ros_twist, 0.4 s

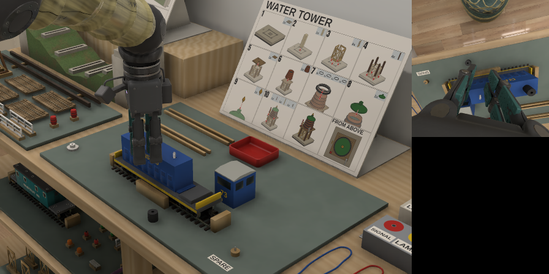R 650 69 136, -1 0 -100, 11 99 0, 28. Camera 393 -1005 734, 29 84 -46, 94 -33 -1

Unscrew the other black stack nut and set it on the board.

twist: {linear: {x: 0.018, y: 0.153, z: 0.058}, angular: {x: -0.01, y: -0.02, z: -2.03}}
gripper: {position: 0.028}
